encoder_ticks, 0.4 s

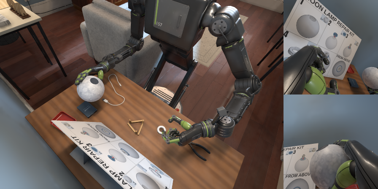R joints -7 5 -4 108 -70 14 118, 504 -118 160, 71 65 -26, 58 -34 74, 96, tips -5 -6 121, 23 123 115, 3 123 122, -14 120 117, -29 108 99. L joints 0 47 -2 99 117 -41 11, 474 242 170, 10 -97 -21, -100 -10 -1, 25, tips 16 -19 106, 16 -74 108, 6 -44 74, -10 -40 66, -22 -39 60. Torso joints 406. Base. Camera 737 298 699, -50 -33 -80, -60 80 5
1967,2107,2003,3281,1249,2204,3385,96,-5,-6,121,23,123,115,3,123,122,-14,120,117,-29,108,99,2044,2581,2029,3179,3376,1579,2171,25,16,-19,106,16,-74,108,6,-44,74,-10,-40,66,-22,-39,60,406,0,0,2048

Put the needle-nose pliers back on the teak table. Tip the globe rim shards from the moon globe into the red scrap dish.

2028,1987,2126,3195,1324,2339,3076,96,-5,13,124,22,119,117,3,116,125,-13,113,120,-29,109,99,2044,2581,2029,3180,3376,1580,2171,25,16,-19,106,16,-75,108,6,-44,74,-10,-40,65,-21,-39,60,405,0,0,2048
